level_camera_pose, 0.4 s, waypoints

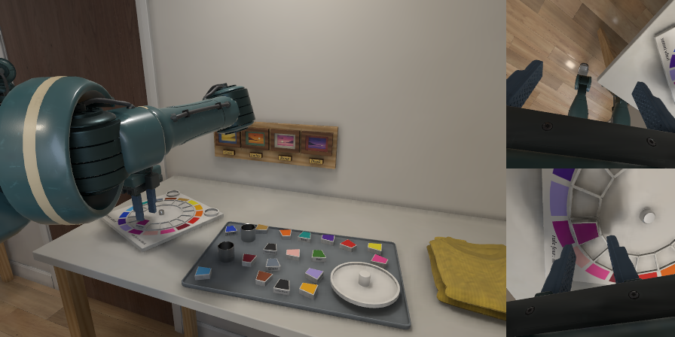R -296 393 810, 0 100 0, 39 0 92, 39. L -614 229 836, 0 100 0, 100 0 3, 110. Base. Camera 450, -1 32 95, 100 2 0
R426598452500600500539500592039 L347557459500600500600500503110 B500500500

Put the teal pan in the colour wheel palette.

R463596447500600500538500593039
